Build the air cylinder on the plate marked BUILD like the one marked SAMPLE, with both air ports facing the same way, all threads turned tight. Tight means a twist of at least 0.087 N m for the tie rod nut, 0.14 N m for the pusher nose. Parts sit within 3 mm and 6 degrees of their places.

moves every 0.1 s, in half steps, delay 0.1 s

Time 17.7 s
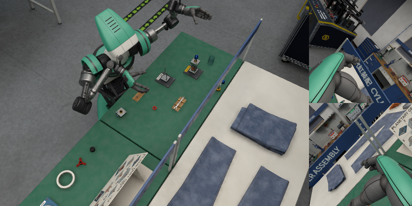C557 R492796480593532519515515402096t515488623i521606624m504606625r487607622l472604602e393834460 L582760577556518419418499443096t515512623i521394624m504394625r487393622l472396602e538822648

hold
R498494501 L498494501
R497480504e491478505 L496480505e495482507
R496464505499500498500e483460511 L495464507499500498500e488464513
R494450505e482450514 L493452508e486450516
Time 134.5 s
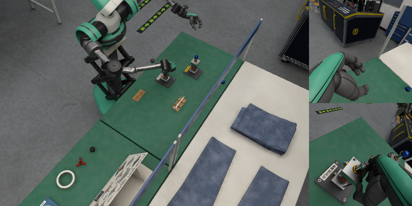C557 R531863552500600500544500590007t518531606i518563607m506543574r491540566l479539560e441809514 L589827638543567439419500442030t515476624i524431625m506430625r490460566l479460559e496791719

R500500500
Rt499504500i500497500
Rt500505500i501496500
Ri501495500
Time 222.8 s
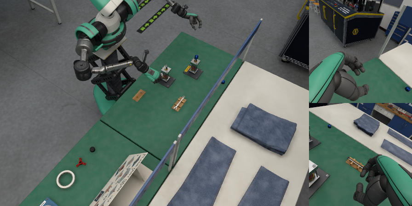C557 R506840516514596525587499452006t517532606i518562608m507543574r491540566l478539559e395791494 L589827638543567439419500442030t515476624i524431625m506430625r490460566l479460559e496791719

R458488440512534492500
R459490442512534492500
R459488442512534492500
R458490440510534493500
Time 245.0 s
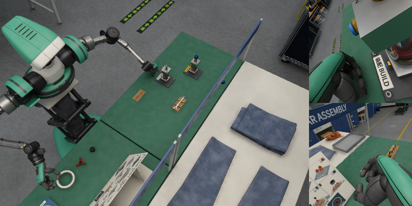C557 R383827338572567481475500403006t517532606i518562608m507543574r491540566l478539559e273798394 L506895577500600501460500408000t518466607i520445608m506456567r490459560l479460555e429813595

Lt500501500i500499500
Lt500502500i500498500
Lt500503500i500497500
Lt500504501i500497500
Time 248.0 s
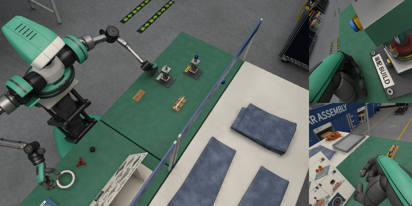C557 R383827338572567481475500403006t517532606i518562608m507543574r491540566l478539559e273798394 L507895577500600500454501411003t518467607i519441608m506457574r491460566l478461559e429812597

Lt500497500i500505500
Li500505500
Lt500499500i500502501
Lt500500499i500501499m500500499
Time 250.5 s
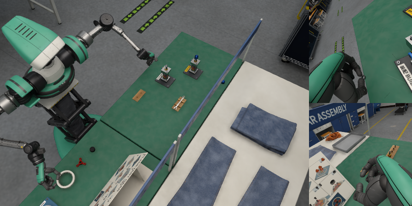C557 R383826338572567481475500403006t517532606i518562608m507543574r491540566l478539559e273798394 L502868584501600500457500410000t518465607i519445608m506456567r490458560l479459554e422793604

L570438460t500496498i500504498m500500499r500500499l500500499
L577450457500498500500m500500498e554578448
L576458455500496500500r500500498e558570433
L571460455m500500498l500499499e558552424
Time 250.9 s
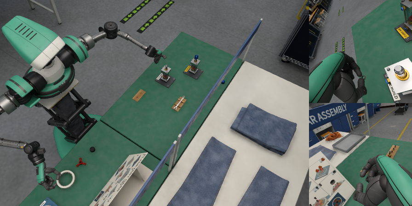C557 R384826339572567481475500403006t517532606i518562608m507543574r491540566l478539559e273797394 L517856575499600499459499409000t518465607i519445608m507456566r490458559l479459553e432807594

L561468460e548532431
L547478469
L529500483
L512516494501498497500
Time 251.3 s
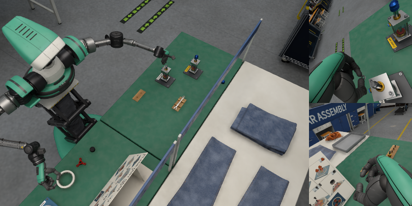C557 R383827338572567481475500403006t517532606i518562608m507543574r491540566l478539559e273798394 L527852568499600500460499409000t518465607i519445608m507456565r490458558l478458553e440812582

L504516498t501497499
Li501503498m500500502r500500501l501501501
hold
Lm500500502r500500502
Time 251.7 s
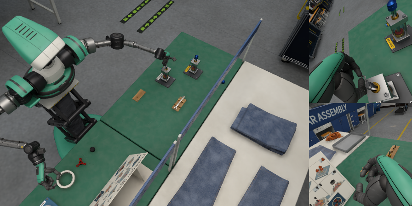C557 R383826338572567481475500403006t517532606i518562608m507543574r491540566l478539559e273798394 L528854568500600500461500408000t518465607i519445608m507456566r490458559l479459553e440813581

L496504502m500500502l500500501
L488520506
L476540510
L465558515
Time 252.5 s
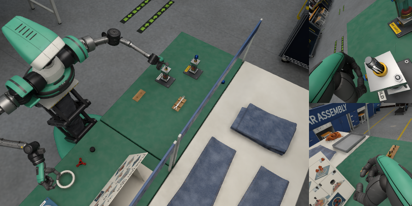C557 R383827338572567482475500403006t517532606i518562608m507543574r491540566l478539559e273798394 L515876574501600500460501408000t518462605i520448606m507456568r490458560l479459554e431813593

L455574518t499500501i499500502m500501506r500502506l500502505
L464556514t500496501i500501501
L474540511
L485522505t500495500i500502500
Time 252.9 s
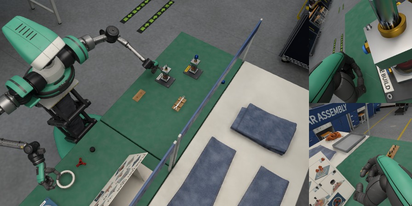C557 R383826338572567481475500403006t517532606i518562608m507543574r491540566l478539559e273798394 L507889577501600500460500408000t517460607i519447608m507457573r490460566l478461559e429812597

Lt500498498i500503498m500499500r500499499
Li501504498m500500498r500500498l501499498
Li501504498m500500497r500500497
Lt501498499
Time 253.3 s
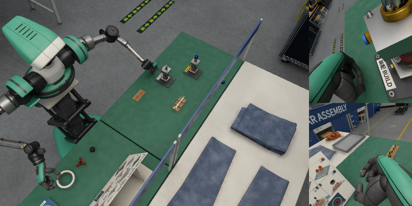C557 R383827338572567481475500403006t517532606i518562608m507543574r491540566l478539559e273798394 L506890577500600500460500408000t517460606i519448608m507457573r490460565l479461558e428811597

L505494504500504500500t501499499i500501499l500500499
L513486512500512500500t500504501i499495500m500500501r500500501l500500501
L521478519500518500500t500509502i498489500m500500502r500500502l500500502
L525470523500524500500t500510501i498488500
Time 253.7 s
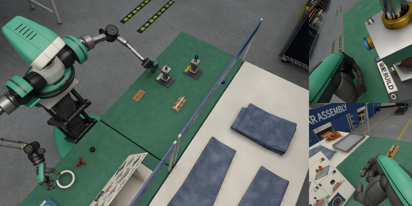C557 R383827338572567481475500403006t517532606i518562608m507543574r491540566l478539559e273798394 L508888579500600500455500411000t517462606i519446608m507457571r491460564l479461558e428810598

L531466529500528500500m499500502r499500502
L535466534500532500500
L538474535500534500500t500501499
L538486535500534500500
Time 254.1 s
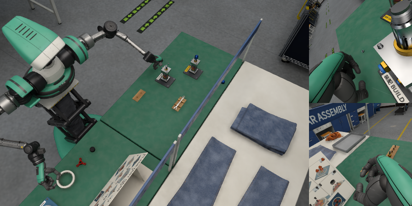C557 R383827338572567481475500403006t517532606i518562608m507543574r491540566l478539559e273798394 L515882585500600500437500423009t517470607i518436608m506457574r490460566l479460559e426804600

L538494535499534498500
L538498535499536498500
L538500535500536500500
L538502535500534500500
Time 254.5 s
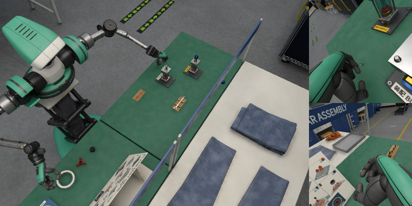C557 R383827338572567481475500403006t517532606i518562608m507543574r491540566l478539559e273798394 L523881593500600500418500442009t517470606i518436608m506457574r490460566l479460559e426802601

L540506534499534498500
L540512534499534498500
L534516532500530500500
L531516529502528499500
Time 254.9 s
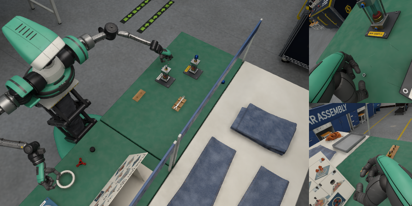C557 R383827338572567481475500403006t517532606i518562608m507543574r491540566l478539559e273798394 L532883600499600499406499465009t517470606i518436608m506457574r490460566l479460559e427807599

L525512523502522499500
L520508517502516499500
L512504510502510499500
hold
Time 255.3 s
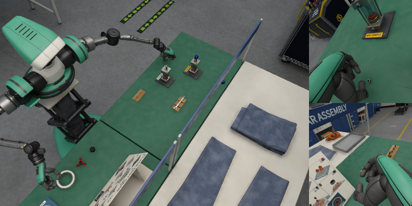C557 R383827338572567481475500403006t517532606i518562608m507543574r491540566l478539559e273798394 L537885605499600500402499480009t517470606i518436608m506457574r490460566l479460559e432815592

L501500502499502498500
hold
L498500501500500500500
hold
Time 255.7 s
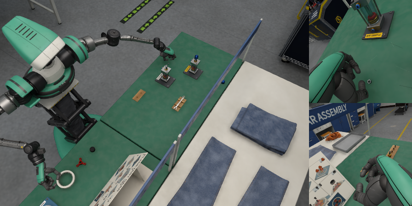C557 R383826338572567481475500403006t517532606i518562608m507543574r491540566l478539559e273798394 L537885605500600500402500480009t517470606i518436608m506457574r490460566l479460559e432815592

hold
L500510500
L497526499500502500500
L497530499
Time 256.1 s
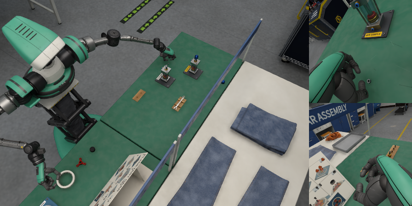C557 R383827338572567481475500403006t517532606i518562608m507543574r491540566l478539559e273798394 L536888605500600500402500481009t517470606i518436608m506457574r490460566l479460559e432817591

L498524501500502500500
L498516501
L497514499
L498512501
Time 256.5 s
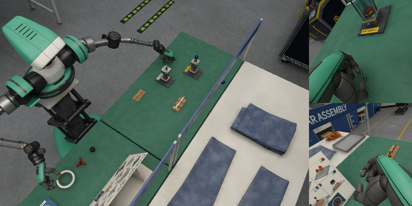C557 R383827338572567481475500403006t517532606i518562608m507543574r491540566l478539559e273798394 L536892605500600500402500482009t517470606i518436608m506457574r490460566l479460559e432819590

L500512500
L502512499
L500512500
L500508500
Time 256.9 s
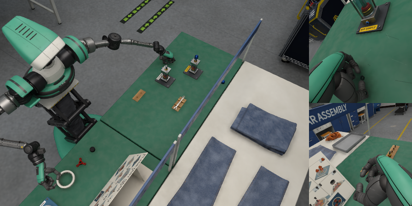C557 R383827338572567481475500403006t517532606i518562608m507543574r491540566l478539559e273798394 L536895605500600500402500482009t517470606i518436608m506457574r490460566l479460559e433820588

hold
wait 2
L500502500
hold
L498502501
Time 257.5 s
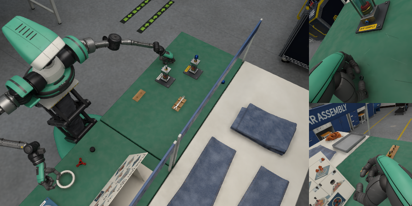C557 R383827338572567481475500403006t517532606i518562608m507543574r491540566l478539559e273798394 L536896605500600500402500482009t517470606i518436607m506457574r490460566l479460559e433821587

hold
hold
L500502500i500499501
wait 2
L500498500
hold
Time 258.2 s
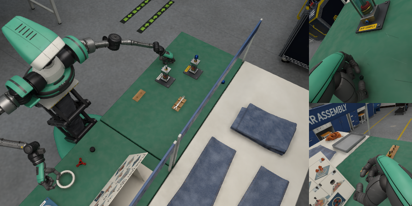C557 R383827338572567481475500403006t517532606i518562608m507543574r491540566l478539559e273798394 L536896605500600500402500482009t517470606i518436607m506457574r490460566l479460559e433821587

L503500501
L503504501500498500500
hold
Li499499501
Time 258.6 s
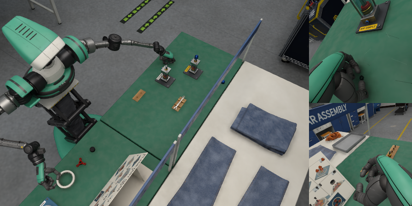C557 R383827338572567481475500403006t517532606i518562608m507543574r491540566l478539559e273798394 L536896605500600500402500481009t517470606i518436607m506457574r490460566l479460559e434821587

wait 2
Lt500495500i500504501
hold
Li500505500
Li501505500
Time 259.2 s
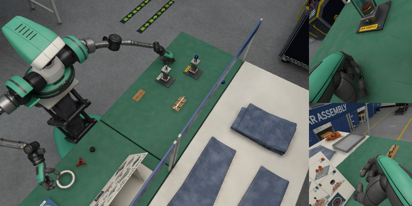C557 R383827338572567481475500403006t517532606i518562608m507543574r491540566l478539559e273798394 L537896605500600500402500481004t517466606i518439608m506457574r490460566l479460559e434821587

Lt500499500i501505500
Lt500499500i500504500
Lt500498500i500504500
Lt500501500i500501500
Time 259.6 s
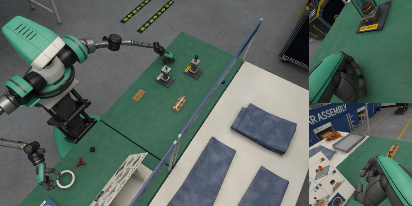C557 R383827338572567481475500403006t517532606i518562608m507543574r491540566l478539559e273798394 L537896605500600500402500481000t517465606i519443607m506457574r490460566l479460559e434821587

Lt500499499i500502499m500499499r500499498l500500499
Lt501498498i501503498m501500497r500500497l500500497
Lt501496498
Lm500500497r500500497
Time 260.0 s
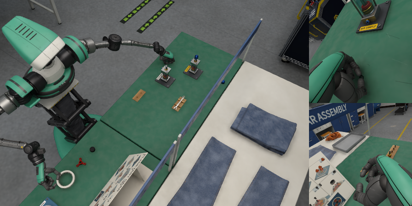C557 R383827338572567481475500403006t517532606i518562608m507543574r491540566l478539559e273798394 L536896605500600500402500481000t518465606i519444607m507457571r490460563l478460557e434822587

Lt500497499m500500497r500500497l501499498
Li500503499m500500497l501499498
Lm500500497r500500497l501499498
Lm500500497l500500498
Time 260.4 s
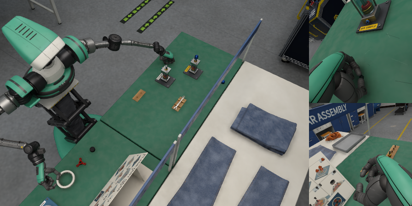C557 R383827338572567481475500403006t517532606i518562608m507543574r491540566l478539559e273798394 L536896605500600500402500481000t518465606i519444607m507457568r490460561l479459555e434822587

hold
Lm500499498r500499498l500499498
hold
L500500500
L500494500r500498499
L500488500
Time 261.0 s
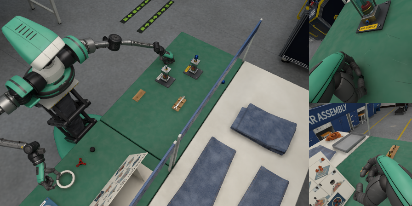C557 R383827338572567481475500403006t517532606i518562608m507543574r491540566l478539559e273798394 L536896605500600500402500481000t518465606i519444607m507456565r490459558l478458552e434821587

L498484501
L498480501
L500476500t500497499i500503499
L500480500
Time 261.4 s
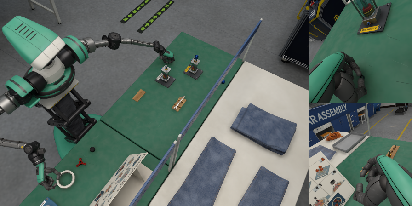C557 R383826338572567481475500403006t517532606i518562608m507543574r491540566l478539559e273798394 L536893605500600500402500481000t518465606i519444607m507456565r490458557l478458552e433819589

L500490500
Li501504499
hold
hold
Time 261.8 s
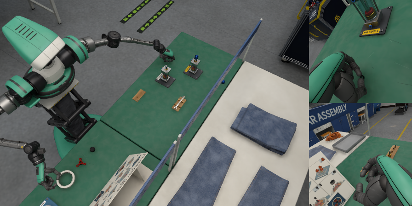C557 R383827338572567481475500403006t517532606i518562608m507543574r491540566l478539559e273798394 L536890605500600500402500481000t517464606i519444608m507456565r490458557l478458552e432818591

L487488500500494500500t500496498
L469478500500486500500
L451468500500480500500
L443462498498474501500
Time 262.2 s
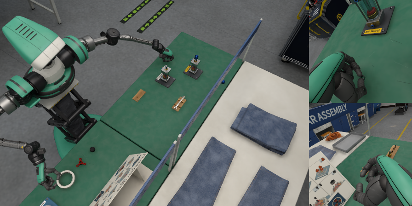C557 R384827338572567481475500403006t517532606i518562608m507543574r491540566l478539559e273798394 L532887605500600500403500474000t517464606i519445608m507456565r490458557l478458552e427809599

L436456494498470501500
L435452491498466501500
L445450485499466503500e475426513
L459448476501466502500
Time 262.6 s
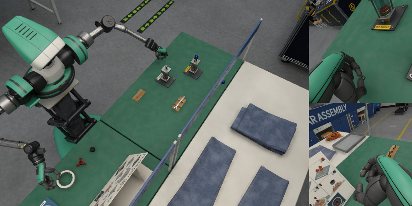C557 R383826338572567481475500403006t517532606i518562608m507543574r491540566l478539559e273798394 L520879604501600500410501456000t517464606i519445608m507456565r490458557l478458552e422792604

L474448466501464502500i501504497
L487448457499464503500
L502448447498466501500
L516448438500466500500
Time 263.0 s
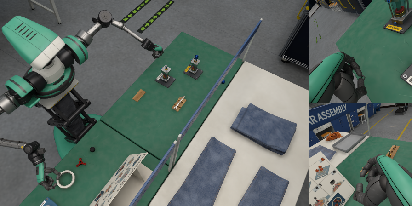C557 R383826338572567481475500403006t517532606i518562608m507543574r491540566l478539559e273798394 L514868597500600500425500434000t517464606i519445608m507456565r490458557l478458552e420785604

L530450431500468500500
L538452429500468500500
L541458430500470500500
L540464433500472500500
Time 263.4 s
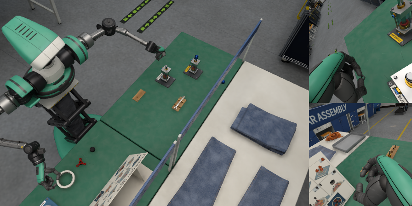C557 R383826339572567481475500403006t517532606i518562608m507543574r491540566l478539559e273798394 L520856581501600500446500416000t517464606i520445608m507456565r490458557l478458552e430809596

L535468440500478500500
L527476451500482500500
L516498469
L507518487500496500500
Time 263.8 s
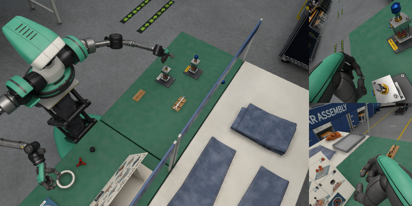C557 R383827338572567481475500403006t517532606i518562608m507543574r491540566l478539559e273798394 L527850569500600499460500408000t517464606i520445608m507456565r490458557l478458552e439817581

L502518499
Lt501496499
hold
hold
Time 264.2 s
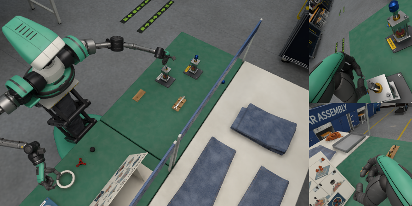C557 R383826339572567481475500403006t517532606i518562608m507543574r491540566l478539559e273798394 L527853569500600500461500408000t517465606i520445608m507456565r490458557l478458552e439818580

L496512500499500494500
L491524500497500490500t501496498i500504498r500500501
L490526503497502490500t501497498m500500501l500501501
L495520503e487494522
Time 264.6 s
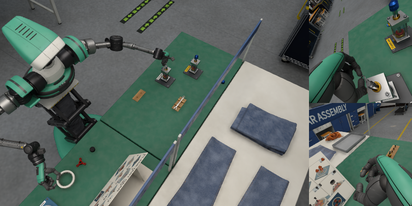C557 R383827338572567481475500403006t517532606i518562608m507543574r491540566l478539559e273798394 L526856569505600499460501408000t518465607i519445607m507456565r490458557l478458552e436819584

L497518499499500498500i500503499e496496509
L499514498m500500501r500501501
L500510500l501500501
hold
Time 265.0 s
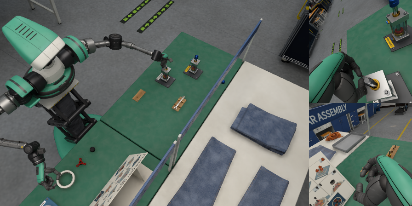C557 R383827338572567481475500403006t517532606i518562608m507543574r491540566l478539559e273798394 L526860569507600498460501408000t518465607i519445608m507456566r490458558l478459553e436819585

L500500500
Lt500497499m500500501r500500501
hold
L500500500497500499500m500500502l500500501
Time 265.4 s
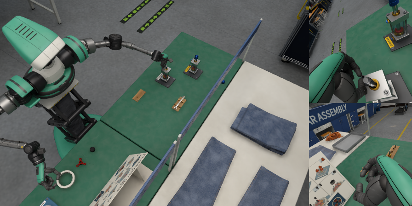C557 R383826338572567481475500403006t517532606i518562608m507543574r491540566l478539559e273798394 L526860569507600498460501408000t518465607i519445608m507456566r490459559l479459554e436819585

L500502500496500497500
L498504501496500497500
L498506501
hold
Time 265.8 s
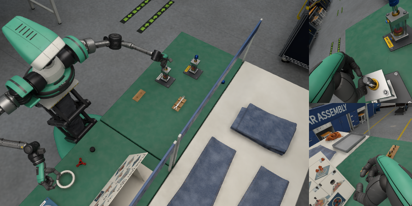C557 R383827338572567481475500403006t517532606i518562608m507543574r491540566l478539559e273798394 L526861569508600496460499408000t518465607i519445608m507456568r490459560l478459555e435819586

L500504500
hold
hold
hold
